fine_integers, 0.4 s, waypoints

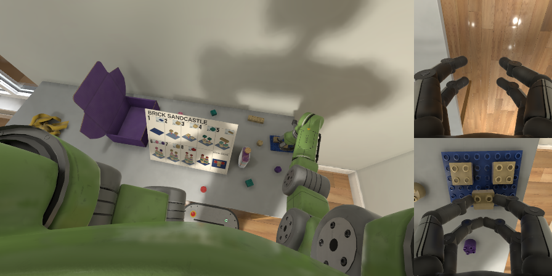R 535 -340 50, 5 -1 -100, 7 -100 2, 24, tips 18 -19 146, 18 21 146, -18 5 140, -18 -5 140. L 36 505 221, 0 0 -100, -100 0 0, 46, tips 18 31 147, 18 -31 147, -18 -31 147, -18 31 147. Base. Camera 94 12 880, 45 8 -89, 17 -98 0
53481,-34001,4986,31252,1094,789,2446,1792,-1927,14585,1842,2119,14589,-1842,484,14024,-1842,-479,14023,3638,50527,22122,22188,-22229,-18,4564,1842,3083,14650,1842,-3081,14658,-1842,-3081,14658,-1842,3090,14658,0,0,0

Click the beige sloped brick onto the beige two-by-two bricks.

54052,-33926,4149,31253,808,771,985,1802,1294,12961,1942,-2472,11694,-1842,-2094,12349,-1842,2096,12348,3650,50515,22132,22184,-22227,-20,4590,1842,3048,14612,1842,-3111,14664,-1842,-3111,14664,-1842,3120,14664,-10,-4,0
